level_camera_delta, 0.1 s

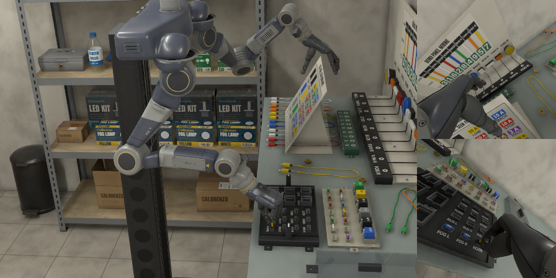R 144 992 1480, 7 100 -1, 97 -7 -23, 0, tips 14 39 124, 16 52 125, 6 45 63, -10 42 56, -22 41 51. L 373 712 2029, 0 100 0, -99 0 13, 96, tips 15 12 123, 21 -106 124, 4 -106 125, -13 -107 122, -28 -104 102. Base. Camera 1035, -2 43 90, 100 5 0

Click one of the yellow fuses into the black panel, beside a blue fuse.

R498506500t504523491i504478490m500500500r500500500l500500500 L500500500500500500500 B500500500
